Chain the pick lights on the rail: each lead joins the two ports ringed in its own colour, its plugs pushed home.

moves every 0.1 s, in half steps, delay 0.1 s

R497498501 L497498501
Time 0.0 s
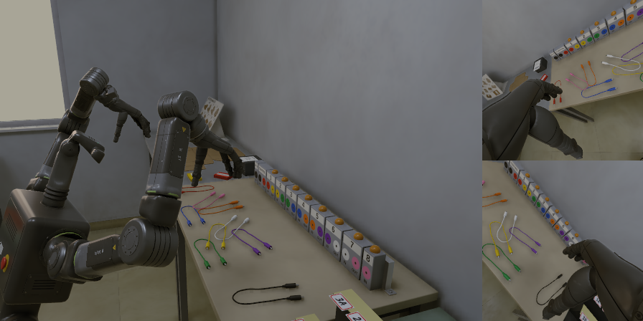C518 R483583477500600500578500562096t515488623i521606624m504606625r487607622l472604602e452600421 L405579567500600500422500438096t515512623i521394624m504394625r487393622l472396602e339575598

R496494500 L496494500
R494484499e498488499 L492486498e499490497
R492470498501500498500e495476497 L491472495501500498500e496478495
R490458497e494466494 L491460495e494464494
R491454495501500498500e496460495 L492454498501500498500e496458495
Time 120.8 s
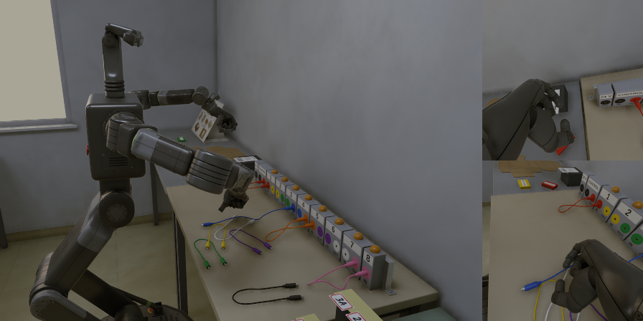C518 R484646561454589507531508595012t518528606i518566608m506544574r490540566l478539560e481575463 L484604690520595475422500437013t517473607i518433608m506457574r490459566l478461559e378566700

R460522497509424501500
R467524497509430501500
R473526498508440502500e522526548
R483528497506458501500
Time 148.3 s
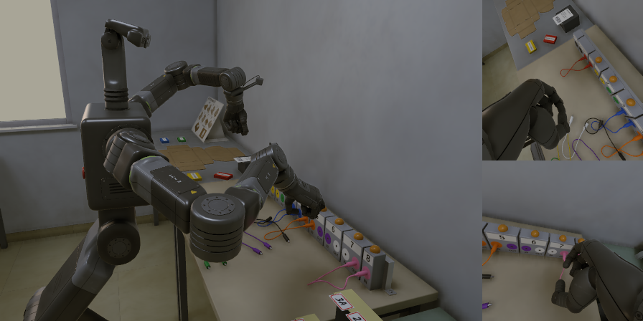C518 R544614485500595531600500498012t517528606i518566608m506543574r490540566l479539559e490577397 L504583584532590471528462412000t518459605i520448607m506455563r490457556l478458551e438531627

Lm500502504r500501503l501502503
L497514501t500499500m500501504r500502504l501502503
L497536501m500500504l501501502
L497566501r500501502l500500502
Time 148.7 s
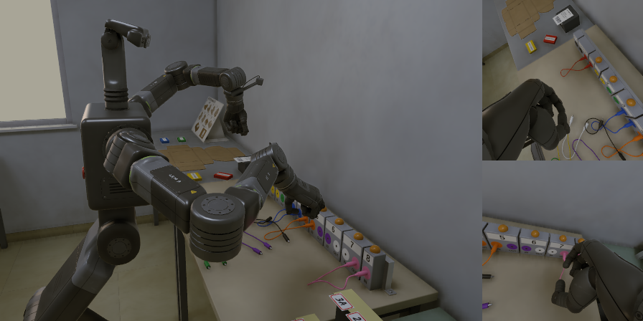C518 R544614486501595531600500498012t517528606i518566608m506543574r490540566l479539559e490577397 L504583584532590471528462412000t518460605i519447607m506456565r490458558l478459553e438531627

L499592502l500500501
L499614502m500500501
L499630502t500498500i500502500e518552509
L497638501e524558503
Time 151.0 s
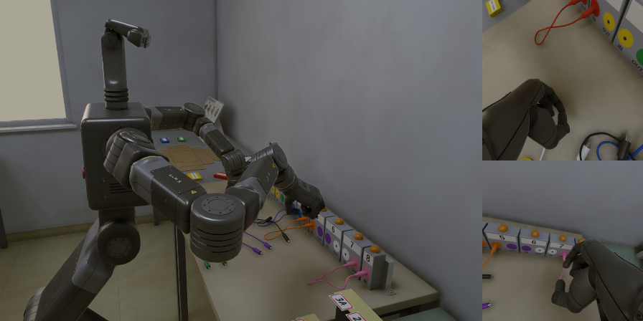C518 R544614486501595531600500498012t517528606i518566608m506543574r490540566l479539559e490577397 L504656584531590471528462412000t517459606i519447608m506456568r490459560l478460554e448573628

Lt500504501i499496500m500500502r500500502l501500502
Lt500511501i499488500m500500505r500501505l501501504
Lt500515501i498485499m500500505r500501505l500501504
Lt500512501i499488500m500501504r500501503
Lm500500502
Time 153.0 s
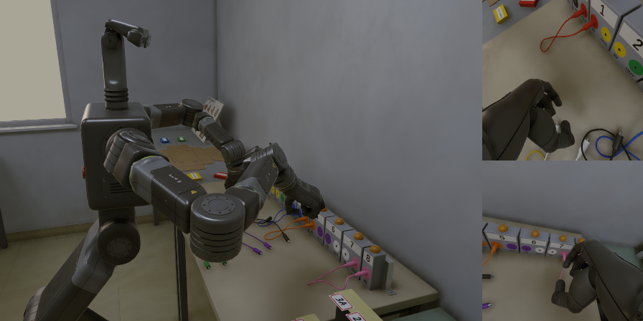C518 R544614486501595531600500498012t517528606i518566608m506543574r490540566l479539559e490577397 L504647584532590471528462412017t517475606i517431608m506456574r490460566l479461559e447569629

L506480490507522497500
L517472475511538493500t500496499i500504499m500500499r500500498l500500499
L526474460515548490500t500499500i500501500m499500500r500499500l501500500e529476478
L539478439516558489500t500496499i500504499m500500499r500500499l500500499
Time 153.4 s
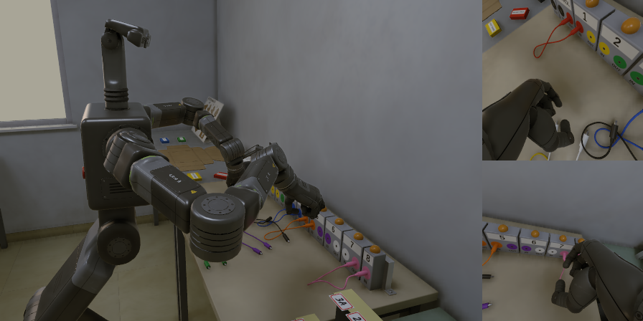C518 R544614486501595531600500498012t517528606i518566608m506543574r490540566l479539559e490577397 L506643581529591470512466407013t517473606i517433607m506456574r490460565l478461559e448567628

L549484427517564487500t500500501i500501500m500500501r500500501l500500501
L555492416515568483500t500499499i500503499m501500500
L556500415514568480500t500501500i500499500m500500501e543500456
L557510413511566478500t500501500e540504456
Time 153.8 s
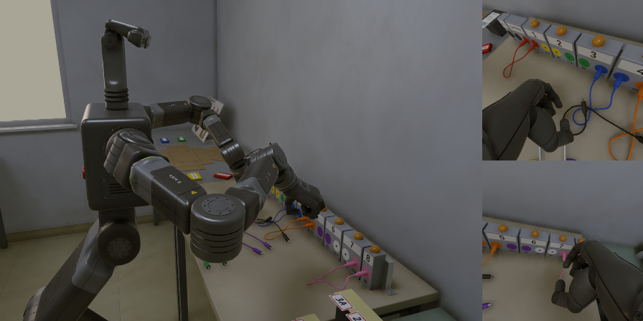C518 R544614485501595531600500498012t517528606i518566608m506543574r490540566l479539559e490578397 L516641566524592469468477408011t517471606i518435607m507456574r490460566l478461560e456564621

L557514413509566477500i500499501e537506457
L557524413506568478500
L556530419504566477500
L547540430502562478500
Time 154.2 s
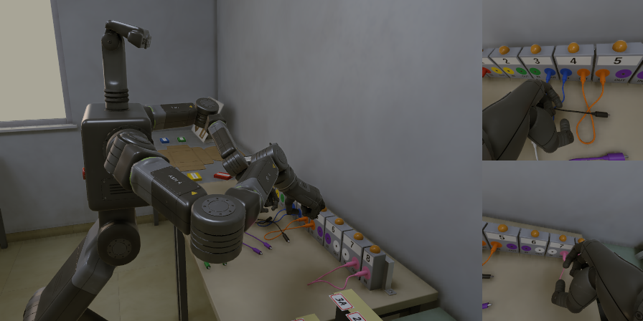C518 R544614485500595531600500498012t517528606i518566608m506543574r490540566l479539559e490578397 L528645549522591464429490430012t517472606i518434608m506456574r490460566l478461560e464566613

L537544445500554481500e511536478
L523544465498538487500e507530485
L513538482498522492500
L504526493498510496500
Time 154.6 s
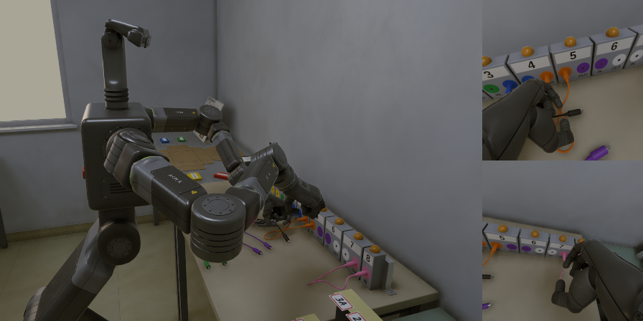C518 R544614486501595531600500498012t517528606i518566608m506543574r490540566l479539559e490577397 L534653539519589458410499457012t517472606i518434608m506456574r490460566l478461560e467572608

hold
hold
hold
L502492504511496504500t500498500
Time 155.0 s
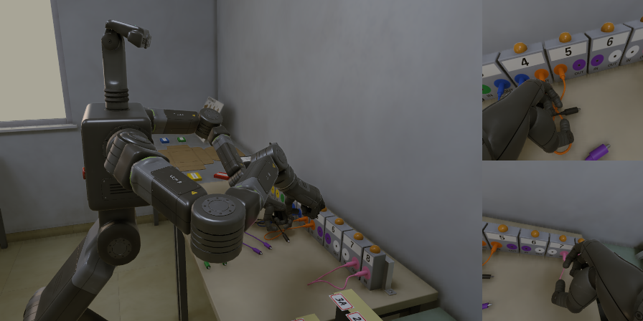C518 R544614486501595531600500498012t517528606i518566608m506543574r490540566l479539559e490578397 L535655538519588457408500460012t517472606i518434608m506456574r490460566l478461560e467575608

L507488504524494510500t500497500i500503499m500500499r500500499l500500499
L511496502534492513500t500498500i500503500m499500500r499500500l501500500
L509514501531492514500i500502499m500500499e526500448
L503526502522494511500t501496498i501505498m500500498r500500498l500500499e512526468
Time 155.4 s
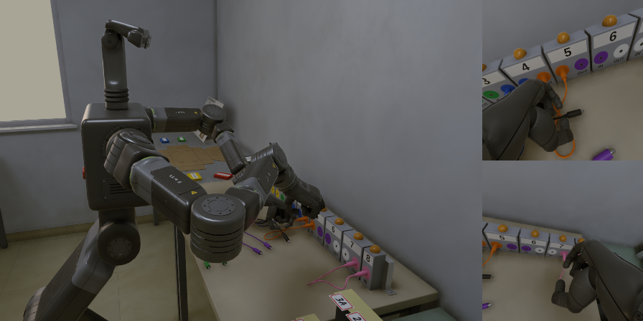C518 R544614485500595531600500498012t517528606i518566608m506543574r490540566l479539559e490578397 L536655539514595472410500456009t517470606i518436608m506457574r490460566l479461559e471571602

L500526504510498506500t500501500i500501500m500500501r501500500l500500501e501538487
L498520503t500498499i500503499m500500501r500500499l500500499e498530496
L499514502t500500501i500499501m500500502r500500501l500500501e496526500
Lt500498500i500502500m500499500l501500500
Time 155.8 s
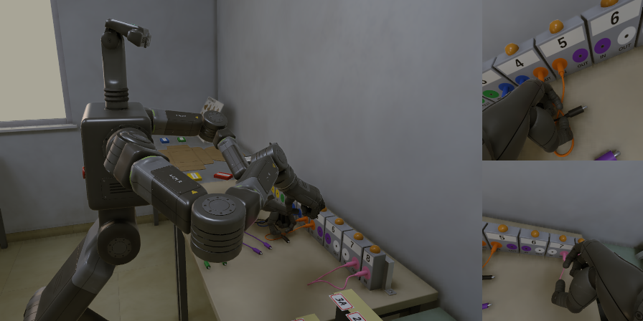C518 R544614486501595531600500498012t517528606i518566608m506543574r490540566l479539559e490577397 L537660540510597479411500455006t518468605i518439607m506457574r490460565l479461559e472576598

L499502502t500501501i500499501m500500501l500500501
hold
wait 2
Lt500495500i500505500
hold
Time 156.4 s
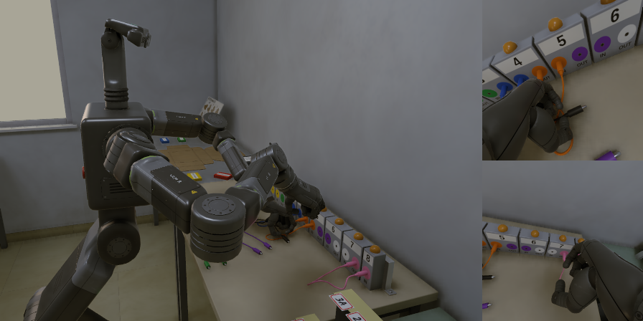C518 R544614485500595531600500498012t517528606i518566608m506543574r490540566l479539559e490577397 L537661540511597479411500455006t518468606i518438608m506457575r490460566l478461560e472578598

hold
Li501505500
Li501505500
Lt500499500i501505500
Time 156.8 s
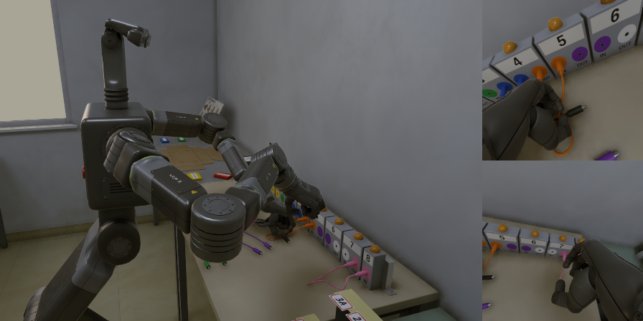C518 R544614485500595531600500498012t517528606i518566608m506543574r490540566l479539559e490577397 L537661540511597479411500455000t518463606i519443608m506457575r490460566l478461560e472578598

Lt500498500i500505499
Lt500497500i500505499
Lt500496500
Lt500496500i501504499
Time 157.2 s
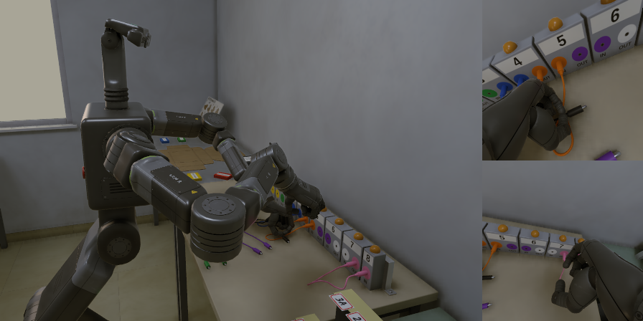C518 R544614486501595531600500498012t517528606i518566608m506543574r490540566l479539559e490577397 L537661540511597479411500455000t518462606i519449608m506457575r490460566l478461560e472578598

Lt500495500
Lt500495499
Lt500494499
Lt500494499
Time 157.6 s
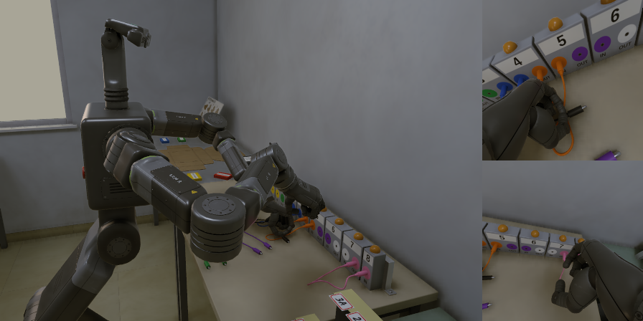C518 R544614486501595531600500498012t517528606i518566608m506543574r490540566l479539559e490577397 L537661540511597479411500455000t517460608i520449609m506457575r490460566l478461560e472578598

Lt500494499
Lt501497497i500503497m500500499l501500499
Lt502494495i501506495m500500498r500500498l501500498
Lt502491494i502509494m500500497r500500497l501500497
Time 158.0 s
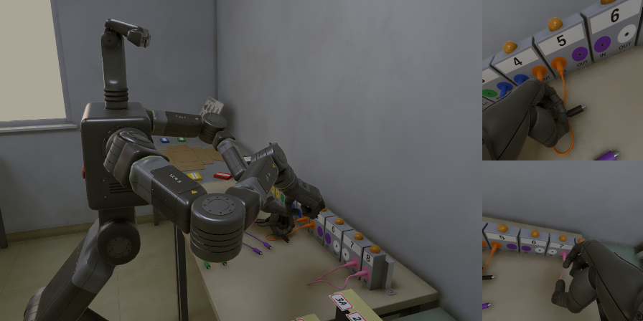C518 R544614486501595531600500498012t517528606i518566608m506543574r490540566l479539559e490577397 L537661540511597479411500455000t517458608i519448609m506457574r490460566l479461560e472578598

Lt502490494i502510494m500500497r500500497
Lt502491495i502509495r500500498
L497496501t501497497i501503497r500499500
L497494501t500507499i499492499m500500502r500500502l500500502
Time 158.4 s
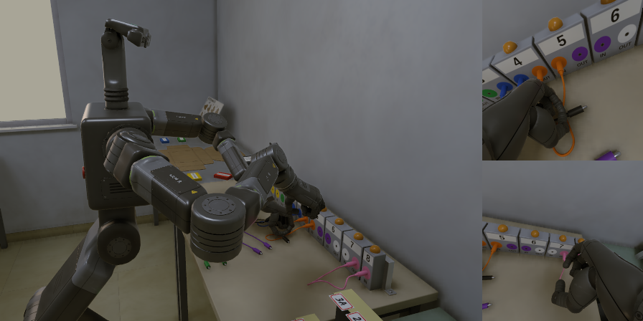C518 R544614486500595531600500498012t517528606i518566608m506543574r490540566l479539559e490577397 L537661540511597479411500455000t517458607i519449608m506457571r490460563l479461557e472578598

L497492501t500513500i498486500
L499490502t500513502i498487501m500500502r500500502
L499482502t500508501m500500502r500500502l500500501
L496472500t500503499i499496500
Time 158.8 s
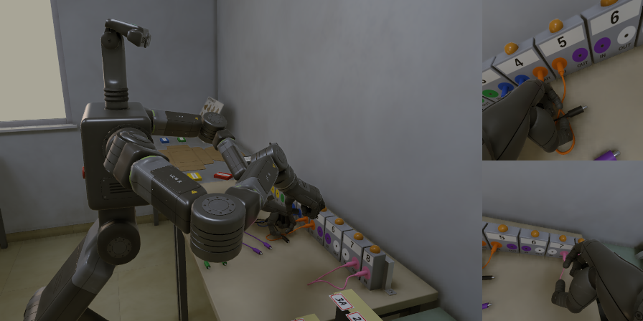C518 R544614486501595531600500498012t517528606i518566608m506543574r490540566l479539559e490577397 L537660540511597479411500455010t517471607i518436608m506457573r490460565l479461559e472577598

L485460498i500497500
L476456497i500499500
L479470499
L490486501i500501500
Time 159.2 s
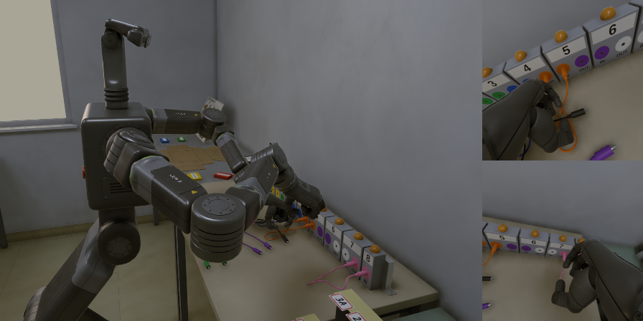C518 R544614486500595532600500498012t517528606i518566608m506543574r490540566l479539559e490577397 L534653539511597479411500455013t517472606i517433608m506457574r490460566l479461559e471574600

hold
hold
L507518488495502497500t500499501e504514489
L517536475488504493500t500498500i500503499m500500499r500500499e505530484
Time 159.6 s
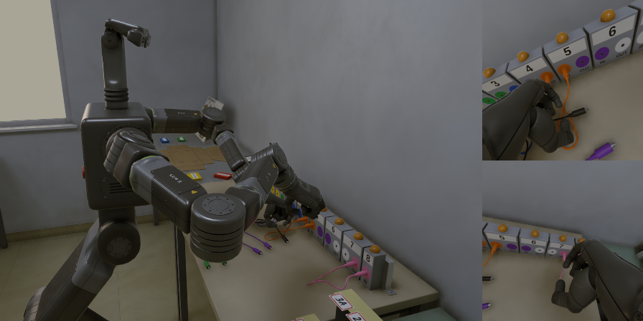C518 R544614485500595531600500498012t517528606i518566608m506543574r490540566l479539559e490577397 L534652539511597479411500455012t517472606i517434608m506457574r490460566l479461559e471573601

L522544467484506492500i500502500m500499500r499500500e502544480
L522536471484506492500t500498499i500502499r500500499e499542486
L514530480t500499500i500500501m500500501r500500501
L505528491495502497500
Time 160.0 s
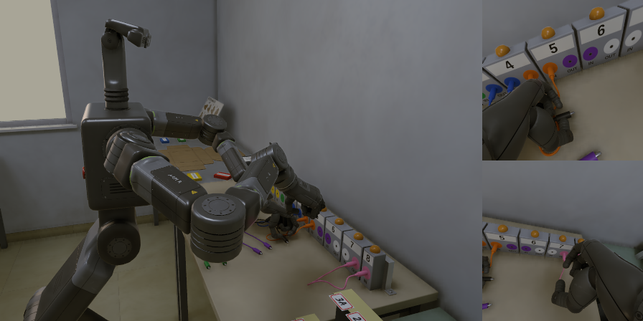C518 R544614485501595531600500498012t517528606i518566608m506543574r490540566l479539559e490577397 L539660533514594469409500458009t517470606i518435607m506456574r490460566l479461559e471580598

L499522495
L498514499t500501500i500501499
L496510500r500500499
Li500502499
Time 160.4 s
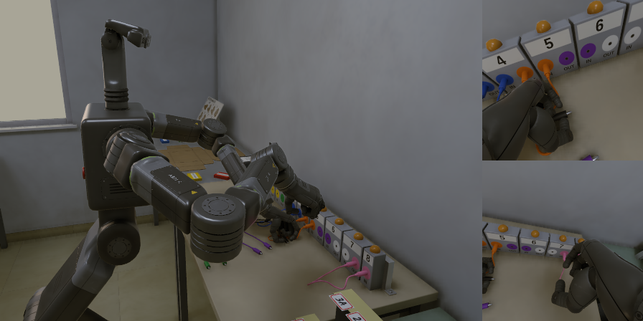C518 R544614486501595531600500498012t517528606i518566608m506543574r490540566l479539559e490577397 L540663532515594468409501458010t517470606i517434608m506457574r490460567l479461559e471583597

hold
Li500503500
Lr500499500
Lt500496500i500505500
hold
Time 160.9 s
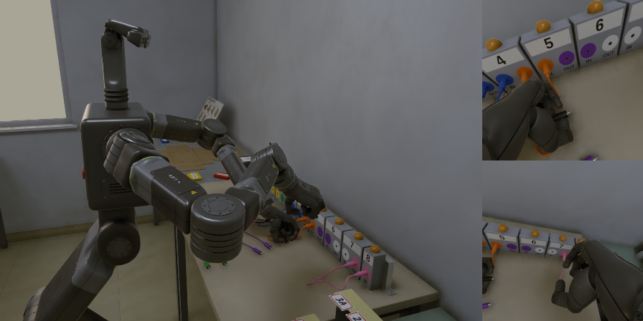C518 R544614485501595531600500498012t517528606i518566608m506543574r490540566l479539559e490578397 L540663532516594468409501458010t517471606i517435608m506457574r490460566l479461559e471584597

Li500500499
Lt500499499i500503498m500500499
Lt501497498i501506497m500500497r500500497l500500498
Lt501495497i502509497m500500497l501500497
